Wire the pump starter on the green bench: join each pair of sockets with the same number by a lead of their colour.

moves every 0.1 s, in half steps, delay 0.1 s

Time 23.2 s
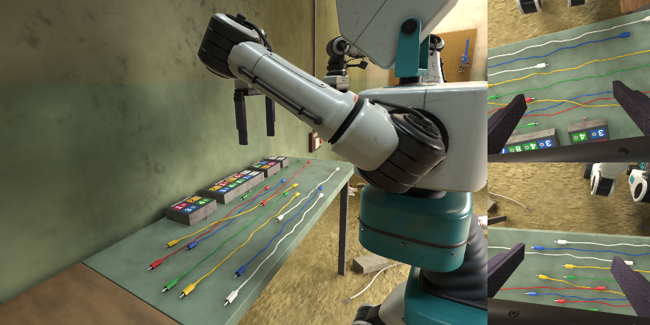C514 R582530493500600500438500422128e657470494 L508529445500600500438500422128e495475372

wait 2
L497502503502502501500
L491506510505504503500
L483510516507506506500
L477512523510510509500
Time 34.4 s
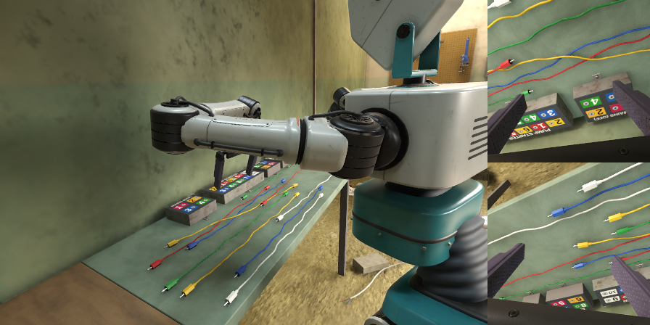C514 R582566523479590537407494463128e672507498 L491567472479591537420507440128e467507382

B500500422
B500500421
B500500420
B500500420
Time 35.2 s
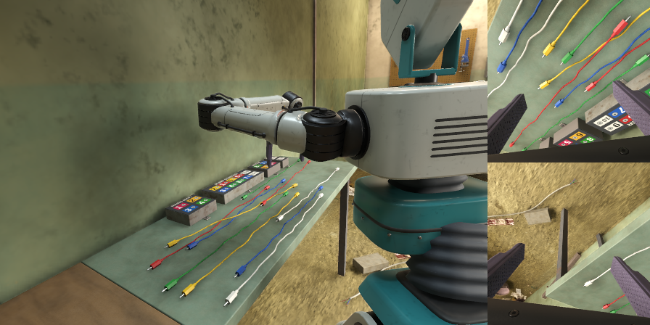C514 R650566516499590543401493511128e717507451 L545567513499591542402506484128e482507445

B500500435
B500500440
R498500501 B500500446
L498498499 B500500453
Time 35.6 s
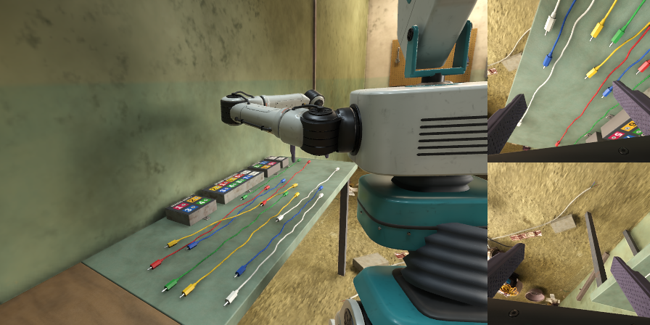C514 R674566504507590542405493529128e727507428 L570567521507591542400506503128e495507467

B500500460
L498500499 B500500467
B500500475
B500500484
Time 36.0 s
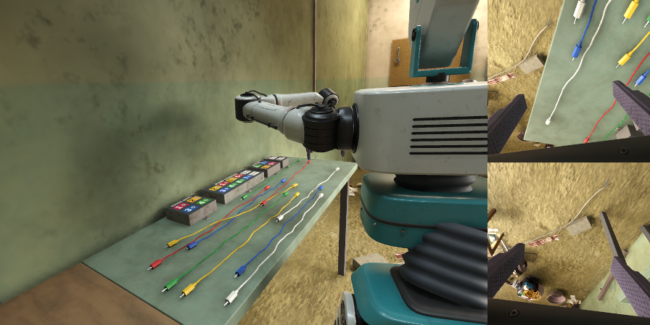C514 R686566496511590541408493539128e731507415 L585566524511591541401506513128e504507477

R498500501 L498500499500498500500 B500500492
B504500498
B514500501
B527500501
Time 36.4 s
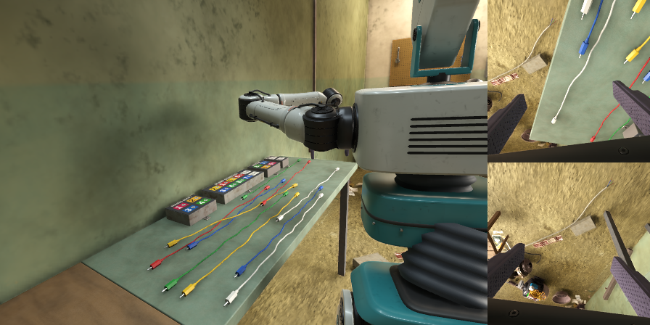C514 R688566497512590541409494540128e732507416 L587566526511591541401506514128e506507481

B539500500
B549500500
B556500501
B560500501
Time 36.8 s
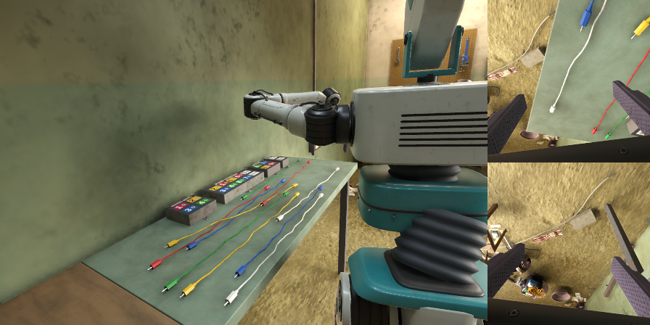C514 R693566517512590541409494540128e738507436 L592566546511591541401506514128e512507500

B560500501
B557500501
B552500501
B544500501
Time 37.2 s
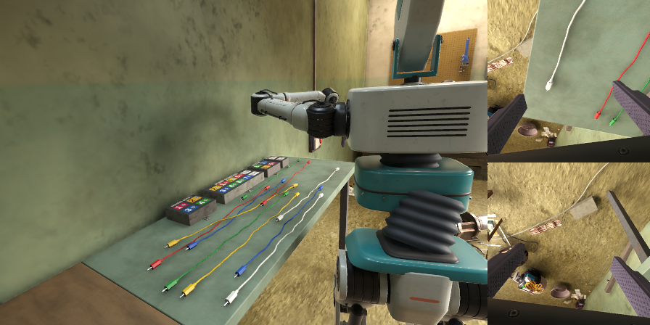C514 R700567543512591541409494540128e745507461 L599567571511591541401506513128e519507525

B533500501
B520500500
B508500500
L499498498 B501500504
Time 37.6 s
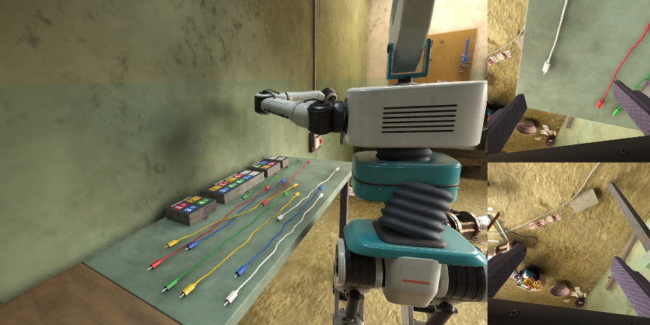C514 R703567553511591541408494540128e747507471 L601567581511591541401506513128e521507535

B500500511
B502500520
R499500502 B504500528
R498500501 L498500499 B506500535
